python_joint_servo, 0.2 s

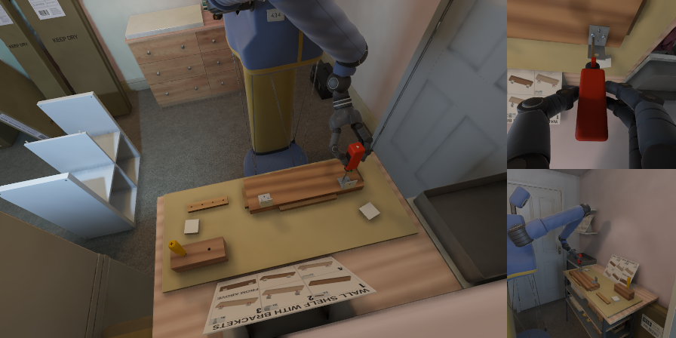R joints 114 -1 -126 125 -70 -39 124, 696 76 220, 70 3 -71, -3 100 2, 36, tips 0 -29 175, 15 29 177, -15 30 177. Torso joints 820. Camera 1126 -333 914, -57 7 -82, 23 97 -7
arm.servo_j([1.990, -0.010, -2.204, 2.176, -1.220, -0.673, 2.173])
arm.gripper.move(0.036)
arm.move_thumb(0.000, -0.029, 0.175)
arm.move_index(0.015, 0.029, 0.177)
arm.move_middle(-0.015, 0.030, 0.177)
torso.move(0.820)

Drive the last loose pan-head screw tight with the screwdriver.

arm.servo_j([1.991, -0.010, -2.203, 2.177, -1.221, -0.672, 2.174])
arm.gripper.move(0.021)
arm.move_thumb(0.000, -0.001, 0.165)
arm.move_index(0.015, 0.006, 0.170)
arm.move_middle(-0.015, 0.007, 0.170)
